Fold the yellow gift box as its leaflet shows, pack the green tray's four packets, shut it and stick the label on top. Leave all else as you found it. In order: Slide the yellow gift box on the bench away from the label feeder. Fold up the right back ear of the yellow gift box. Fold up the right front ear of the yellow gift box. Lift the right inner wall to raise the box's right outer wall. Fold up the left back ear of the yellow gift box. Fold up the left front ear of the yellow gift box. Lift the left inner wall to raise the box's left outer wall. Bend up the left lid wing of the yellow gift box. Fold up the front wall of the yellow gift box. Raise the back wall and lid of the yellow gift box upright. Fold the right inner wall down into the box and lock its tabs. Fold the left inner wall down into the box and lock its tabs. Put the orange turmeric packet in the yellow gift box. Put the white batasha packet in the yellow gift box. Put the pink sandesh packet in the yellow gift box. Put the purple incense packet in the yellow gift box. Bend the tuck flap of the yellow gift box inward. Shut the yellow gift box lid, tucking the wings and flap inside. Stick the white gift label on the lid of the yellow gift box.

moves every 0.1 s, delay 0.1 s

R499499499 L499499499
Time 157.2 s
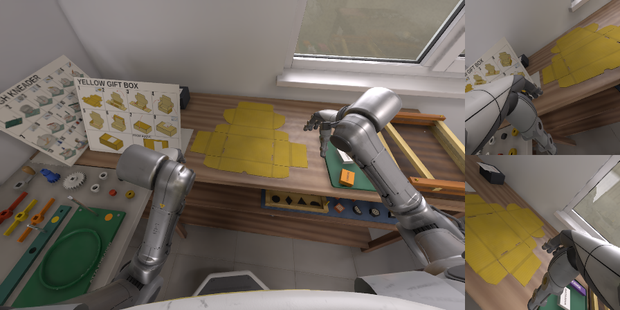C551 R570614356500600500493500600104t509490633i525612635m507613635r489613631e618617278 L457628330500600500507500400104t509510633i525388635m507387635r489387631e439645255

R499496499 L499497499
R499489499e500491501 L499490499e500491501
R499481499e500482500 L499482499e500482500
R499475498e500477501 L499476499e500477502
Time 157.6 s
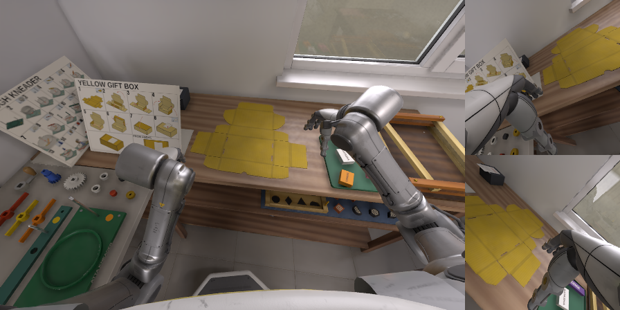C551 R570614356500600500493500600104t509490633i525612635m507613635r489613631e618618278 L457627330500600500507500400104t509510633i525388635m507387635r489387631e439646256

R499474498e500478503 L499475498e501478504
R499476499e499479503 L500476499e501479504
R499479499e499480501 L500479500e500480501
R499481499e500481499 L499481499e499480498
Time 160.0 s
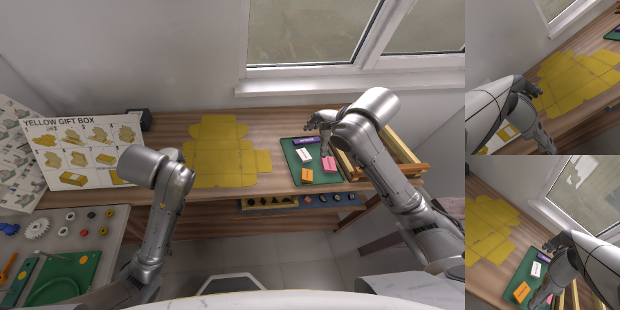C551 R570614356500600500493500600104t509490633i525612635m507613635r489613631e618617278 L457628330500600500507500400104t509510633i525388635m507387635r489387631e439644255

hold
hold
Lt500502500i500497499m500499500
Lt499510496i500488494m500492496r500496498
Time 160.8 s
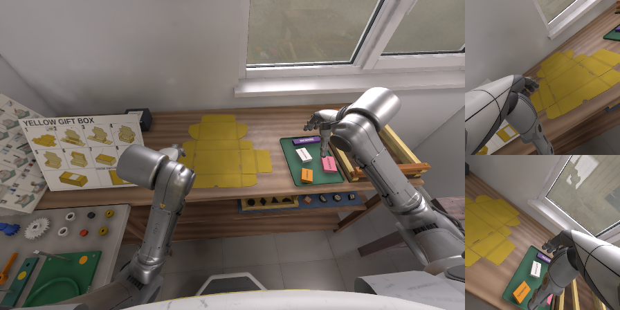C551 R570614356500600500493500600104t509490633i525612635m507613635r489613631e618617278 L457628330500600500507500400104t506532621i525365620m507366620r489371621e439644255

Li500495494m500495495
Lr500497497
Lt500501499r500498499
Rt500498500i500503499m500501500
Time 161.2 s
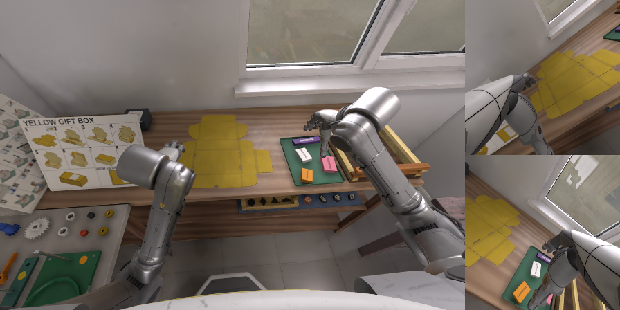C551 R570614356500600500493500600104t509490633i525612635m507613635r489613631e618617278 L457628330500600500507500400104t506539615i525357612m507357612r488358609e439644255

Rt499490496i500513494m500508496r500504498
Rt498480490i500521487m500518489r500509495
Rt498476485i500524482m500524483r500522485
Rt498482487i500518482m500520482r500524482
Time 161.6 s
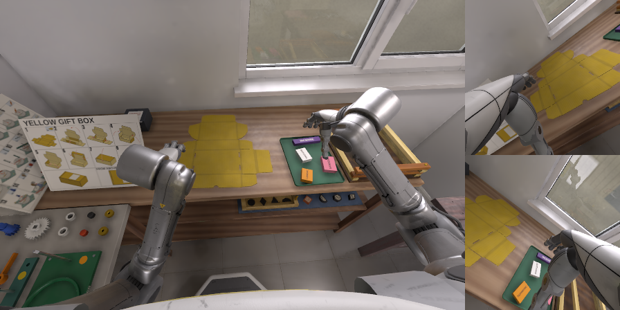C551 R570614356500600500493500600104t507475626i525628627m507626628r489620628e618617278 L457628330500600500507500400104t506539615i525357612m507357612r488356608e439644255

Rr500515487
Rt500496496m500505494r500507493
Rr500504495
hold
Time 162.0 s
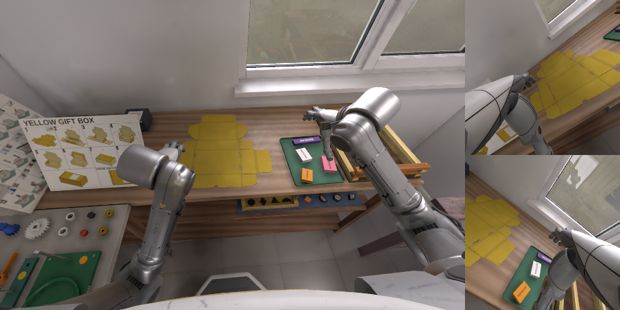C551 R570614356500600500493500600104t506461615i525642612m507642613r488641611e618617278 L457628330500600500507500400104t506539615i525357612m507357612r488356608e439644255

Rm500501500 L501499501501501500500
L507496507503503500500e493498508
L518492517506506501500e484494518
L529489526509510501500e474490527
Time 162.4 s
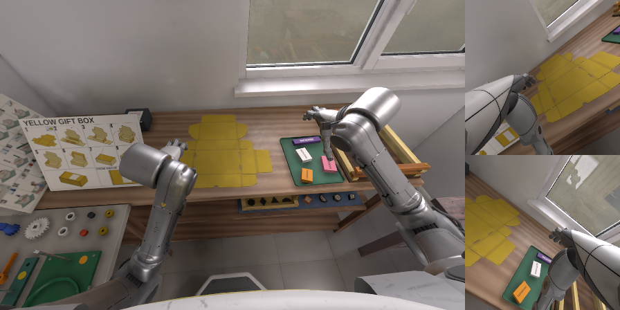C551 R570614356500600500493500600104t506461615i525642612m507643612r488643608e618617278 L460627333499600503504503400104t506539615i525357612m507357612r488356608e438644257

L540489531511513501500e466484535
L548493532511516501500e458477542
L550502529509518500500e451468547
L544513525506517500500e446458549
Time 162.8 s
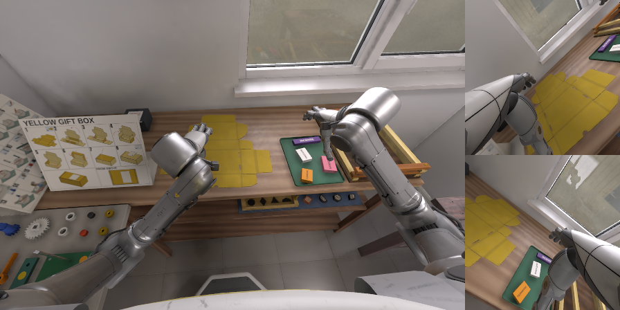C551 R570614356500600500493500600104t506461615i525642612m507643612r488643608e618617277 L481624348498598519479518404104t506539615i525357611m507357612r488356608e419633277

L530526523502515501500e444447548
L509536523498511501500e443437544
L484542525494505500500e444429538
L458541528491498500500e448424530
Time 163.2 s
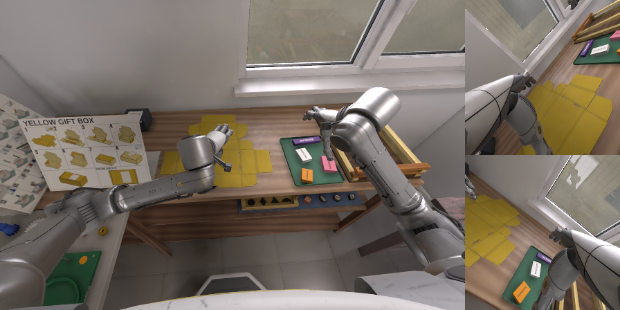C551 R570614355500600500493500600104t506461615i525642612m507643612r488643608e618617277 L488636357498598519464517408104t506539615i525357611m507357612r489356608e402615293

L436534531490491500500e453423520
L422522532491486499500e459426511
L417510530493483497500e465432503
L421500526495483497500e473442498
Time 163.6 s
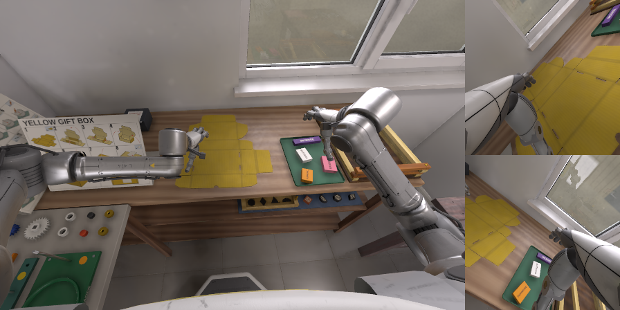C551 R570614355500600500493500600104t506461615i525642612m507643612r488643608e618617277 L461650371495600505479504402104t506539615i525357611m507357612r489356608e382583302

L431494521497484497500e480454495
L447492514498487497500e486465495
L467493508499492498500e493478498
L486496503
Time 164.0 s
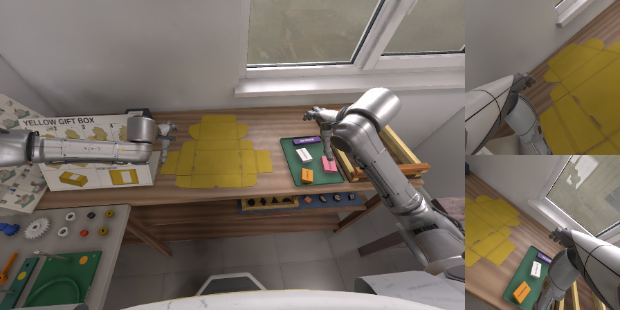C551 R570614355500600500493500600104t506461615i525642612m507643612r488643608e618617277 L434648379500600500500500400104t506539615i525357611m507357612r489356608e372562300

L497498500
hold
hold
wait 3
L501499498
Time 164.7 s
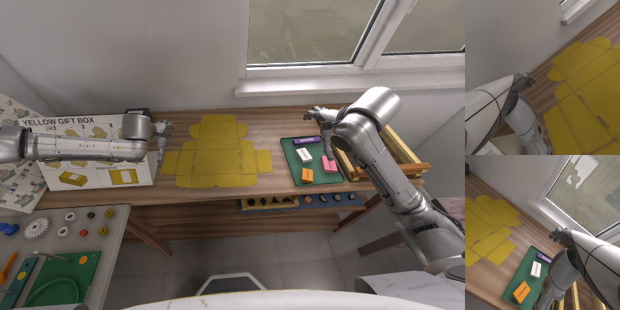C551 R570614355500600500493500600104t506461615i525642612m507643612r488643608e618617277 L432647380500600500501500400104t506539615i525357611m507357612r489356608e371559300

hold
hold
L500498499500499500500
R498499500
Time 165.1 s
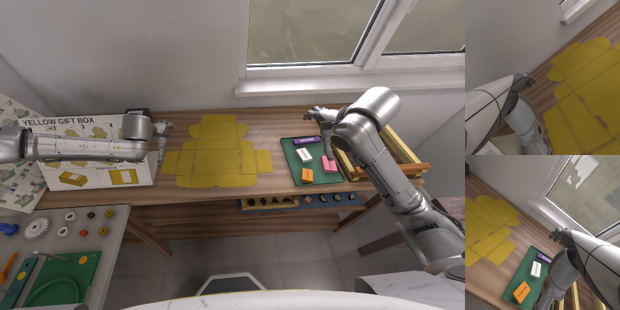C551 R570614355500600500493500600104t506461615i525642612m507643612r488643608e618617277 L433647379500600500502500400104t506539615i525357611m507357612r489356608e371559300

R493500502e499497505 L500499499
R485501506501499501500e499494510
R475501510501498502500e497492516
R465502513501497503500e496489522
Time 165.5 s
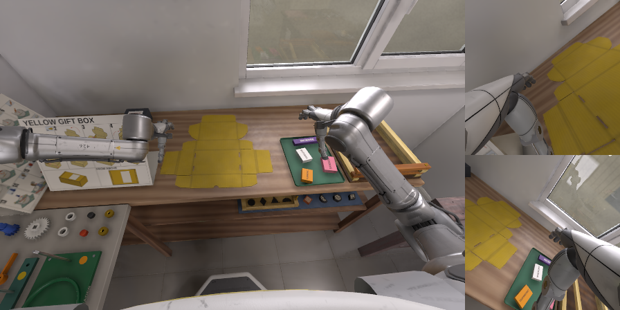C551 R565615358499600500492500600104t506461615i525642612m507643612r488643608e618616279 L432647379500600500502500400104t506539615i525357611m507357612r489356608e371559300

R458504515501497504500e495485526
R453507515500497504500e495482529
R450510514500496503500e494478532
R450513512501497503500e494475532
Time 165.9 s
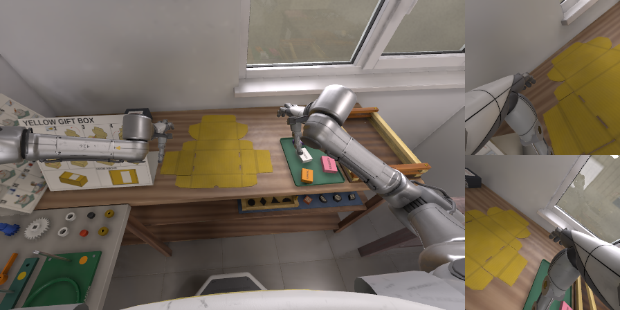C551 R546618364495600500487499599104t506461615i525642612m507643612r488643608e616609290 L433648379500600500502500400104t506539615i525357611m507357612r489356608e371560300

R453517510500498503500e494472532
R458521508e494468531
R466524508e494465530
R476526508500500500500e495462528
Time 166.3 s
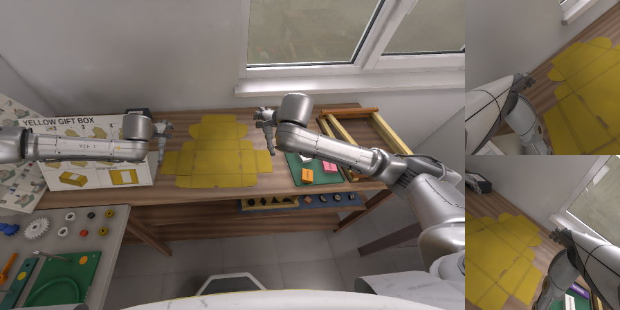C551 R527626369493600500485499599104t506461615i525642612m507643612r488643608e613597304 L433648379500600500502500400104t506539615i525357611m507357612r489356608e372560300

R486527508499502499500e495462525
R496526509499503499500e495463521
R505525510500504499500e496464518
R512521511500505499500e497465515
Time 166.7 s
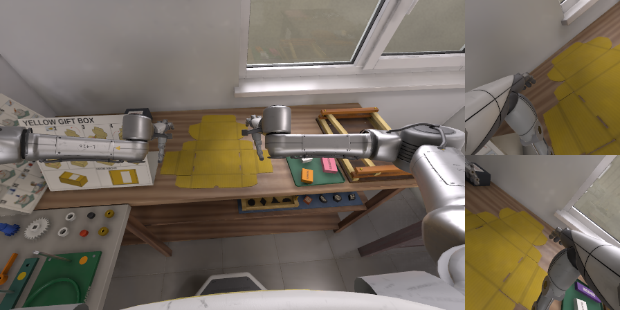C551 R522638373496600499488501599104t506461615i525642612m507643612r488643608e611581315 L433648379500600500502500400104t506539615i525357611m507357612r489356608e372560300

R518517511500505498500e497468512
R520513511501504498500e497472509
R519510510501504498500e497478507
R517506508501504498500e496483506
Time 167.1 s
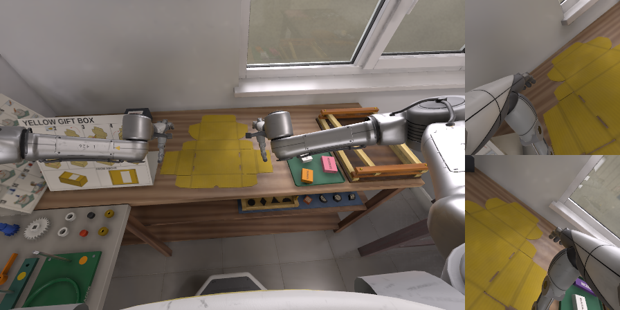C551 R529646379499600499495500600104t506461615i525642612m507643612r488643608e610567321 L433647379500600500502500400104t506539615i525357611m507357612r489356608e371560300

R513503505e497488504
R507501502500501500500e497493503
R503500500e497499502
hold
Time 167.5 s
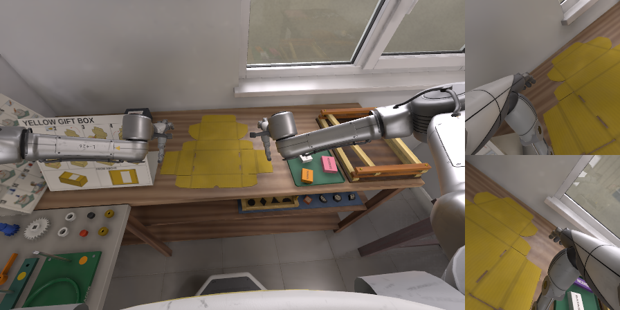C551 R534648381500600500498500600104t506461615i525642612m507643612r488643608e610561322 L433647379500600500502500400104t506539615i525357611m507357612r489356608e371559300

R500499499
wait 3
R500499498
R500498498
hold
hold
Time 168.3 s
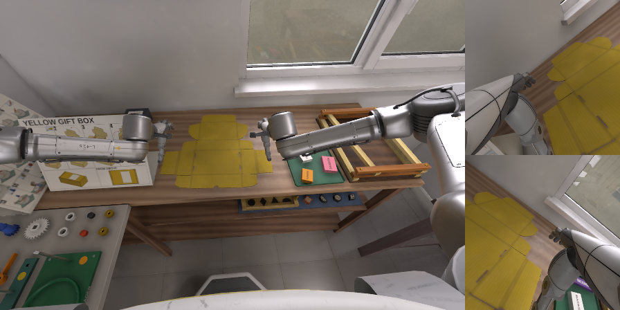C551 R534648381500600500498500600104t506461615i525642612m507643612r488643608e610561322 L433648379500600500502500400104t506539615i525357611m507357612r489356608e371560300

R501502499m500499500 L500502499i500501501r500501501
R501518499t500502502i500496504m500496504r500496504 L500518499t500498501i500504504m500504504r500505504
R500535499t501506504i500493507m500492507r500493507 L501534499t501494504i500508507m500507507r500508507
R500543499t501508508i500490509m500490509r500490509e489530500 L500543499t501493506i500507507m500510509r500505505
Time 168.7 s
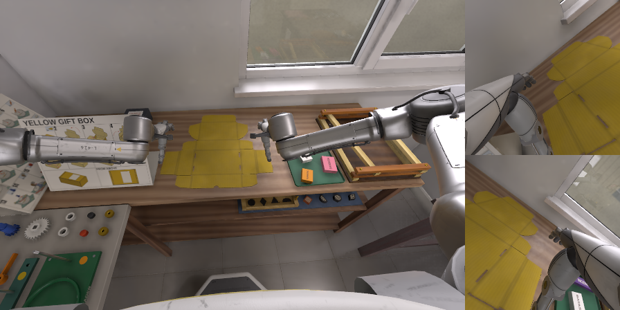C551 R534651381500600500498500600104t506461615i525641613m507642613r489642609e609563322 L433651379500600500502500400104t506539615i525359613m507358613r489358610e372562300

R500540499t500505504i500495505m500495505r500496504e488528500 L500541499i500505505m500505505r500505504
R500524498t500503504i500496504m500496504r500496504 L500525498t500496505i500505504m500504504r500505504
Rt500503502i500499500m500499500 Li500501501m500501500
Rt499509506i500496502m500498501 L501498498t500494503i500503501m500502500
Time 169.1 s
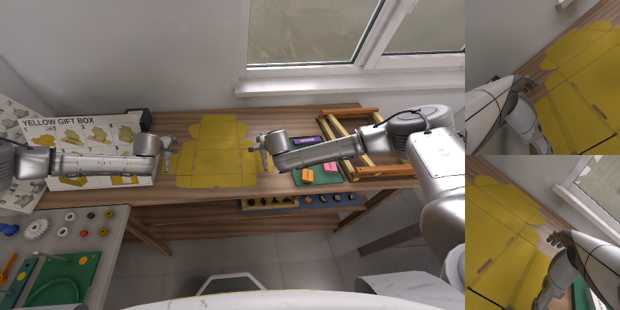C551 R534667380500600499498501600104t506468622i525633621m507633622r489634617e606574321 L433667379500600499502499400104t506531622i525367621m507367622r489366617e375574299

R501499499t500500501i500499500 Lt500501500i500501501m500501501
R501501500m500500501 L500501499t499498501i500502502m500501501
R501510499i500501500 L500510499t499493503i500504502m500502501
R501518498 L502518498t500501499i501500500m500500501
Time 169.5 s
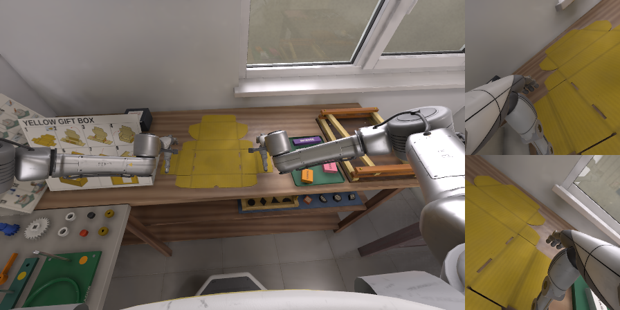C551 R534667381500600500498500600104t507474626i525631622m507631623r489632619e606574321 L433667379500600500502500400104t506529624i525369622m507369623r489368618e375574300

R501518498 L502518498i500499499m500499500
R501514499 L501514499t499505498e507508503
R500510498 L499511499e506507502
R500508498 L501507499
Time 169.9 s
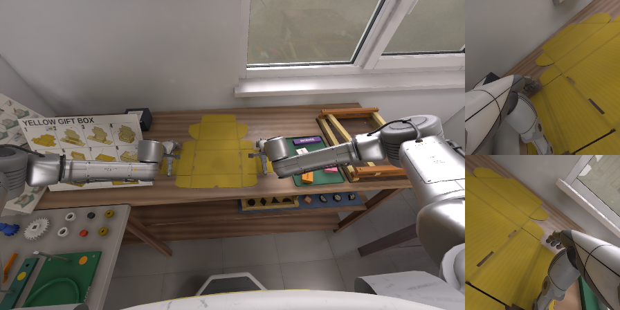C551 R534674380500600500498500600104t507473626i525631622m507632623r489632619e605580320 L433675379500600500502500400104t506529624i525369622m507368623r489368618e377579299

R498506496t500497498 L503505496
R496505493t500496497 L505504493m500501501
R498504485m501498501e501505498 L509504485
R502503478m501496502e508502495 L511504476t500498501m501504502
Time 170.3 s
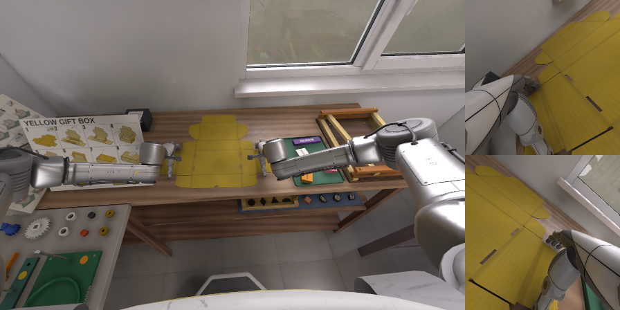C551 R534676380500600500498500600104t506468623i525631622m505635621r489632619e604582320 L434676379500600500502500400104t506532623i525369622m506366621r489368618e378581300

R506503472500499500500m501494502e512502492 L511503468t500497502
R508503468t500502501e513503490 L509503463500499500500m501506503
R509502466499499500500m500493502e514503489 L508503461t500496502i501500501m501506503
R509503465499498500500t500503502m500494502e515503488 L509504460499499499500m501505502
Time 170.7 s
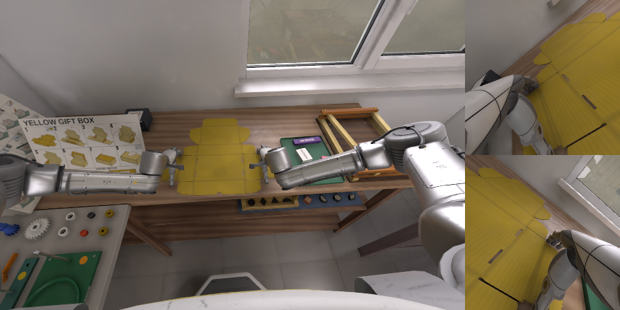C551 R535676370500600501498499600104t506467621i525632622m507634621r489632619e609582317 L438676367500600501503501400104t506531623i524369622m506367622r489368618e375583296

R509503465t500503502m500494503e515504488 L509504459499498499500
R509503464499498500500t500503502m499495503e514505487 L509504458m500505502
R509503465e513504487 L509504460499499500500t500497502m500505502
R508503468t500501501e512503488 L508504464499499500500
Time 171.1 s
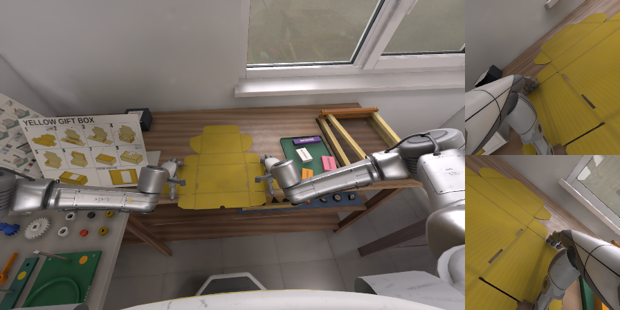C551 R539676355500600501495499600104t506469623i525632622m507633622r489632619e616583311 L441675351500600501505501400104t506530623i525368622m507367622r489368618e371585290

R507502472498499500500e509502491 L507504469t500501500i500502501m500506503
R506502477m500494503e508501493 L505503474498499500500
R503502486i501499500m500493503 L503503484t500502499m500507503
L501503493i500503501
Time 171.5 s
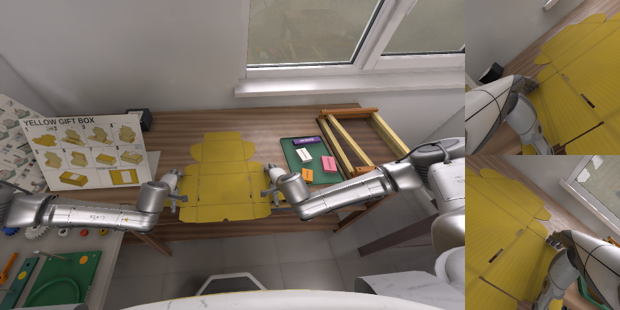C551 R541676344500600502494498600104t506470624i525632622m507633622r489632619e620584307 L444676338500600502507502400104t506529624i525368622m507367622r489368618e369589285

Lm500508503
Ri500499501
R501501497m499492504 L500502497m500508503
R501495497 L500495497
R500486498498499500500t500501500i500498501m500494503r500498502 L500488497t500498501i501500500m500506503r500501501
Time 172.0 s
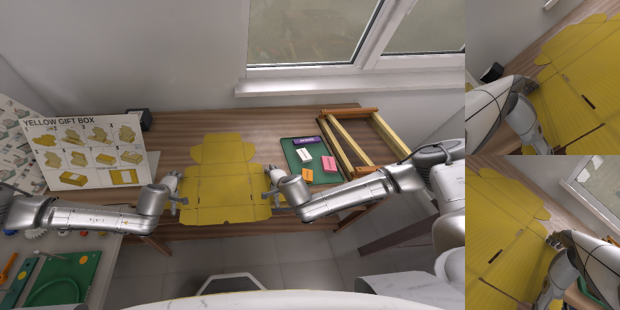C551 R542676343500600502494498600104t506470624i525631622m507632622r489632619e621584306 L445676337500600502507502400104t506530624i525369622m507368622r489368618e369590285

R499475502499496501500t501506503i500496504m500497503r500494504 L503483498498501500500t501494502i500499499m500503503r500504504e498487506
R499468504501492502500t501509504i500493506m500497504r500491506 L507483499499502500500t501491503i500498499m500503504r500507506e501489509
R498475507503488503500t501511504i500490507m500493505r500490507 L513488500500504500500t501489504m500507506r500510507e504494510
R498485510504485504500i500489507m500490506r500490507 L517493500500505500500t501493503m500509507r500511507
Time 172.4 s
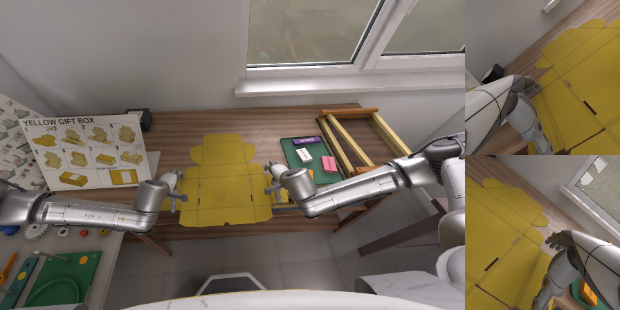C551 R541667344499600502487498599104t507475626i525627626m506626627r489626623e624577306 L446670336500600500505500400104t507525626i525369622m507375627r489372622e369586286

R498491511504483504500t501504501i500489506m500490506r500489506 L522494501500507500500t501496501m500511506r500511506
R498493511504483504500t500504502i500489504m500490504r500489503e509488495 L528495501500508500500t500496502m500511504r500511504
R497494511504483505500t501506504i500489502m500489502r500489501e506491496 L537494502501511500500t501494504m500511502r500511502
R497494511504483505500t500504503i500490501m500489501r500490500e506494495 L543492503501513500500t500496502m500504500
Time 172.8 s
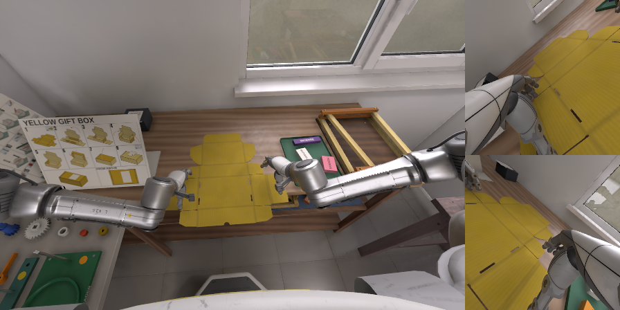C551 R540662349492600506464491593104t508484630i525612635m506613635r489612631e628571304 L456668337500600500495500400104t508517630i525368622m507388635r489386630e373587291

R497495511505483505500t501505502i500491500m500489500r500490500e506498494 L539493502500512499500t500501499m500504500r500505500
R498495511505483504500t501507502i500491500m500489500e505501494 L532495501500510499500t500499500
R498495511504482504500t501509501i500495500m500496500r500494500 L524498500501507500500t501496502
R497495511504482505500t502510501i500495500m500496500r500495500 L518502500501505500500t501492503m500501500
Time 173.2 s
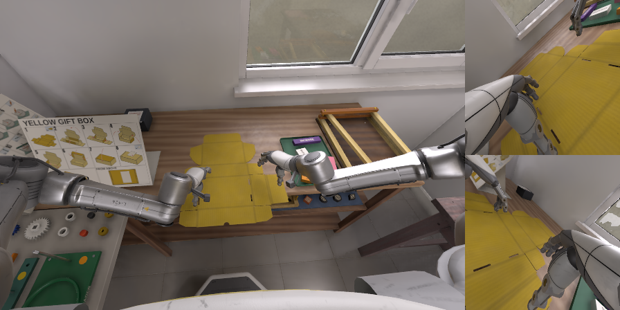C551 R538660354484598510442483580092t509491633i525599635m506598635r489599631e630569302 L472665338500600501478501403104t508514631i525368622m506394635r489395631e382588300

R496495511504483505500t502510500m500497500 L512509500500504499500t501490502
R497496511504484504500t502510500i500497500 L507514499500503499500t500493502i500505503m500503500r500492500e508506502
R497496512505483504500t500507500i500494500m500497499 L503516499t499504499i500501501m500501500r500500501
R497495512504483504500t500499500i500499500m500499500 L500514499t500503499i500504503r500502500
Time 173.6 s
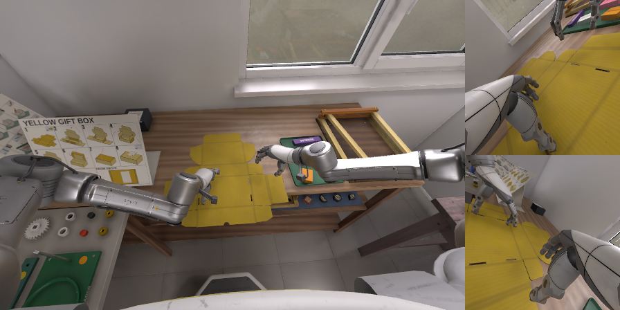C551 R536658360475596510423473558072t511506634i525594635m506594635r489595631e631577297 L478670338500600501471501404104t510504635i525371623m506397635r489391631e387591302

R497495511504483504500t500500499i500501500 L499513499t500498499i500506505m500499500
R496496511504483504500t500502500 L499513498i500509507
R496499512504483505500 L499513498i500510507
R496501513504484504500 Lt501494501i500511506
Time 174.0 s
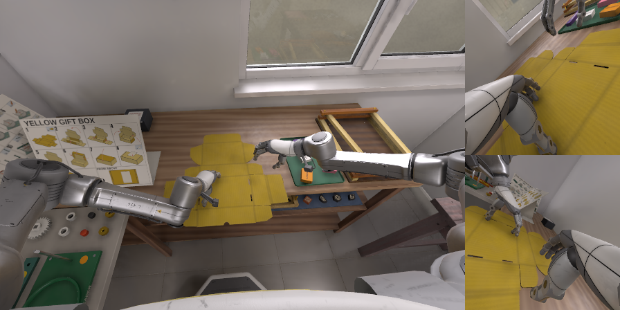C551 R535656365467594509413466537070t511507634i525593635m506593635r489595631e629583298 L479672339501600503471503404104t509508633i525376628m506397634r489395631e388593302

R496507511504486503500 Li500511505
R496513509503489503500 L499512498500500500500i500511503
R496519505501494502500 L499512496505500500500t501490502i500502501m501500502
R497521501500498500500 L499511494511500500500t501475503i499507502m501504502
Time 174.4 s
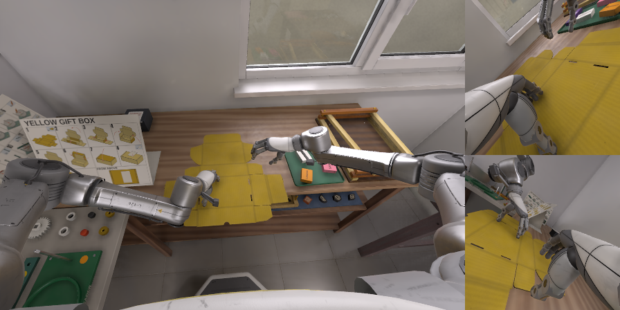C551 R533659370460591507410460515068t512508634i525593635m506593635r489595631e622590302 L479672339500600502471502404098t509508633i525390635m506397634r489395631e388593303

R496519499 L499511492515500500500t502462501i499514503m501507501e501524484
R494515499 L499511493515500500500t502465501i499512502
R490511499 L499512496510499499500t502467501
R487506500 Lt501474501m500504501
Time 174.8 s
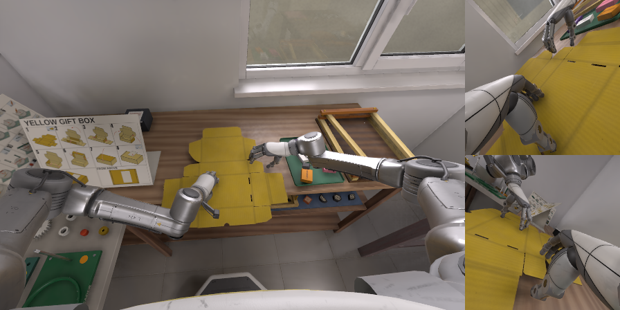C551 R531668370460591506410459514068t512509634i525593635m506593635r489595631e616597303 L479671338498598521470520407086t510501634i524396637m506399635r489395631e388600298

R486503500 Lt500483501i500503501m500502501
R487502500r500499500 Lt500488501i501500500m500501501
R490498500 Lt500492501i501497500m500499501
R490494499500500500500t500501500i500498500m500498500r500498500 L499514502500499499500t500494501i501496499
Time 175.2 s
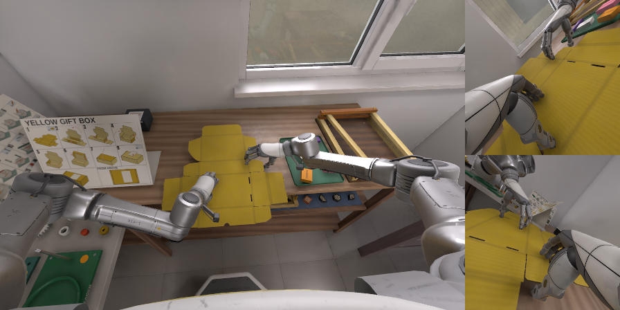C551 R527668371461592506409460514069t512508634i525593635m506593635r489594631e615597305 L479671338499597523470521407086t510500634i524397637m506399635r489395631e388600298

R484486499499500494500t500501500i500499500m501500500r500495500 L499514503497499499500t500496501i501495499m500498501
R477480499498500488500t500509500i500495500m500498500r500494500 L498514504494499498500t500497500i500496499m500497501
R472483499498500486500t502524499i499490500m500495499 L498514504492499498500t500497500i500497499m501496501
R471490498498500487500t502529498i499488499m500494499 L498514503491499498500t500495501
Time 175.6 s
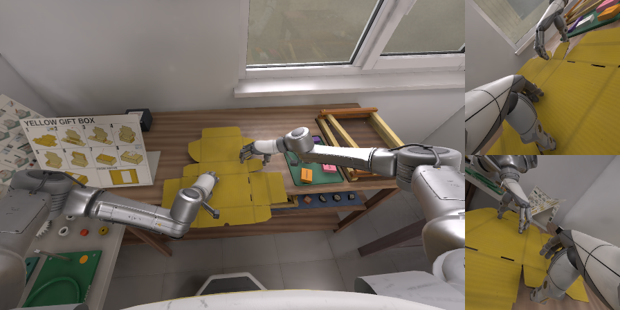C551 R520663370469595505406469514071t511504634i525591635m507592635r489589631e613588311 L478671338498599517471515406089t510503634i525392636m505402634r489395631e387598299

R473496498498500487500t501528495i499487499m500493499 L497514503491499498500t500495501e501496504
R473501498498500487500t500519496 L497514502492499498500t500496501i500499500e501496504
R473508499498500487500t499512496i500495499 Li500499500
R474512499498500488500t497484503i501504501m500495501r500492500 L498513499500500499500t500496501i500499500
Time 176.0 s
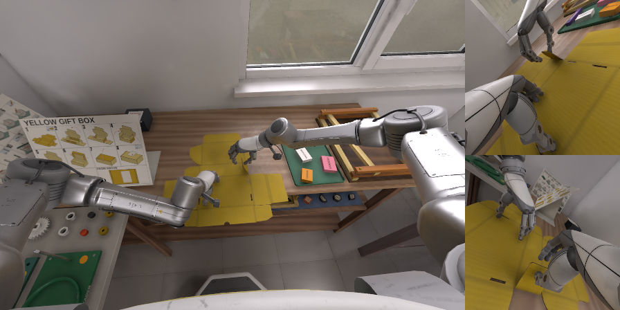C551 R510662369488599502402488515027t517537631i524576634m506584634r489588631e601573325 L479672339500600501472501404091t510504633i525391636m506403634r489395631e388593303

R484508499499499492500t496478504m500496501 Lm500493502
R495502499t496478504i501504501 Lt500494501
Rt498487501 Lt500491501i500502501m500494502
Rt499494501 Lt501488501i500504501m500495502
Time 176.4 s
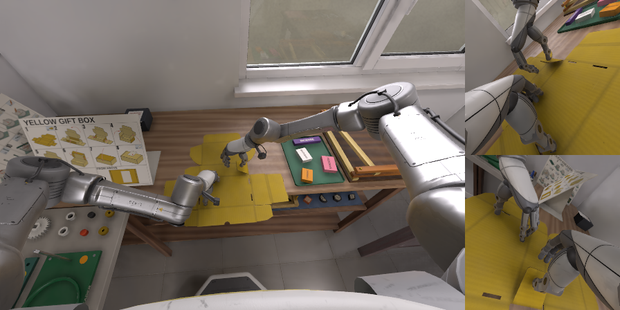C551 R504665368500600500401500515045t513519634i525579635m506580635r489580631e590567332 L480672339500600501471501404092t510504634i525390636m506403634r489395631e389592303

Rt500499500 Lt500488501
Rt500502500 Lt500489502i500502501
R499501501t501504500 Lt500492501i500501500m501494502
R499501502t501506500 Lt500493501i500499500
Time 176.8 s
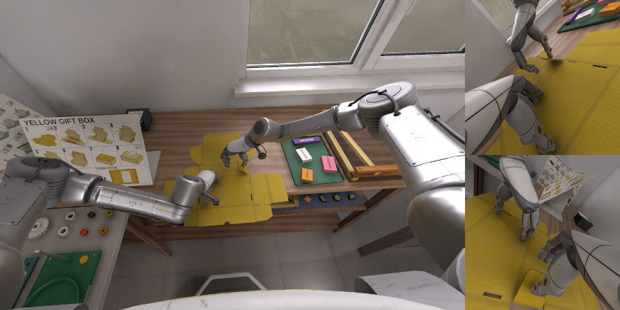C551 R503665368500600500401500515050t512513635i525579635m506580635r489580631e589567332 L479672339500600501471501404091t510504633i525392636m506403634r489395631e388592303

Rt501507500 Lt500493501i500499500
Rt501507500 Lt500493501
Rt501507499 Lt500494501i500499500
Li500499500
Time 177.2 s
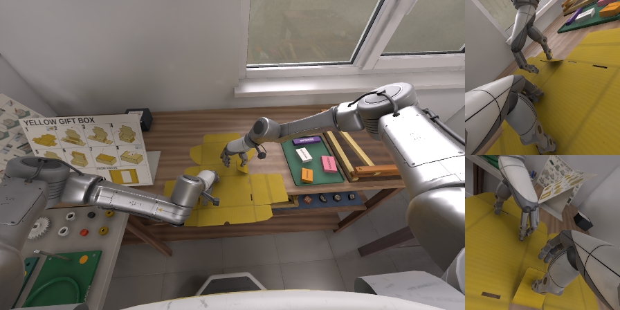C551 R503665369500600500401500515045t513518635i525579635m506580635r489580631e589567332 L479672339500600501471501404091t510504633i525392636m506403634r489395631e388592303

Rt501504499 Lt500495501i500498500m500493502
hold
Lt500496501
R503491499t500498500i500504500m500504500r500504500
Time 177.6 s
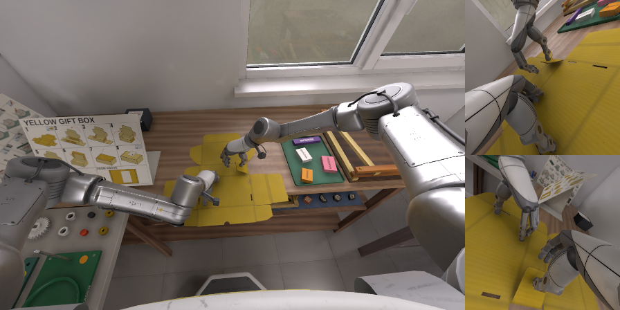C551 R503665369500600500401500515040t514523634i525579635m506580635r489580631e589567332 L479672339500600501471501404091t510505633i525391636m506403634r489395631e388592303

R508474498500501501500t499493500i500507500m500507500r500507500 Lt500495501
R514468492501501502500t498488500i500510500m500510500r500510500 Lt500493501i500499500m501493502
R519476481501502504500t498487500i500510500m500510500r500510500 Lt500492501i500501500m501494502
R523488471501503506500t499492500i500507500r500507500 Lt500492501i500501500
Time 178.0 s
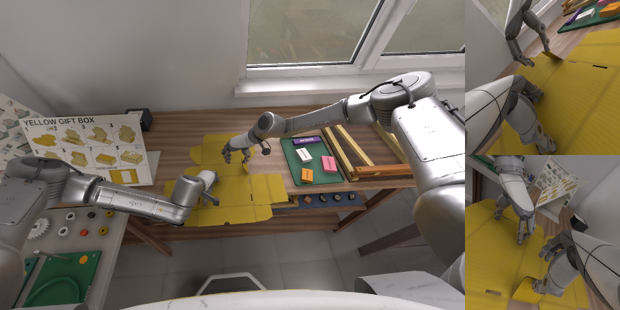C551 R507657367499600501401498516054t513516634i525586635m506587635r489587631e595559331 L479672339500600501471501404091t510505633i525391636m506403634r489395631e389592303

R525496465501503508500 Lt500493501
R527500460501504510500 Lt500494501i500499500m500494502
R529501457501504510500 Lt500495501m500493502
R530501456502504510500 Li500499500
